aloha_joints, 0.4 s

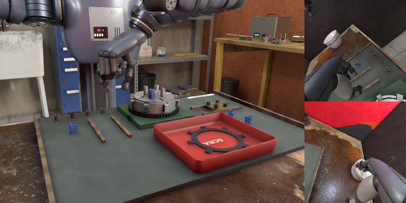R joints 108 70 -69 117 -103 106 -117, 461 -345 297, 0 0 -100, 92 -39 0, 96, tips 15 -12 123, 21 106 124, 4 106 125, -13 107 122, -28 104 102. L joints 100 20 -99 94 112 -49 -21, 480 -73 110, -1 0 -100, -3 100 0, 15, tips 15 -26 124, 15 -68 125, 6 -44 74, -10 -40 66, -21 -39 59. Torso joints 525. Camera 1061 -232 268, -87 38 -31, 40 92 2
[1.738, 0.353, -1.726, 1.642, 1.949, -0.852, -0.368, 0.16, 0.015, -0.026, 0.124, 0.015, -0.068, 0.125, 0.006, -0.044, 0.074, -0.010, -0.040, 0.066, -0.021, -0.039, 0.059, 1.883, 1.218, -1.210, 2.050, -1.791, 1.857, -2.043, 1.00, 0.015, -0.012, 0.123, 0.021, 0.106, 0.124, 0.004, 0.106, 0.125, -0.013, 0.107, 0.122, -0.028, 0.104, 0.102, 0.525]

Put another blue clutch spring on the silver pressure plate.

[1.879, 0.110, -1.983, 1.655, 1.459, -0.612, 0.653, 0.16, 0.015, -0.026, 0.124, 0.015, -0.068, 0.125, 0.006, -0.044, 0.074, -0.010, -0.040, 0.065, -0.021, -0.039, 0.059, 1.882, 1.217, -1.211, 2.050, -1.792, 1.856, -2.042, 1.00, 0.015, -0.012, 0.123, 0.021, 0.106, 0.124, 0.004, 0.106, 0.125, -0.013, 0.107, 0.122, -0.028, 0.104, 0.102, 0.526]
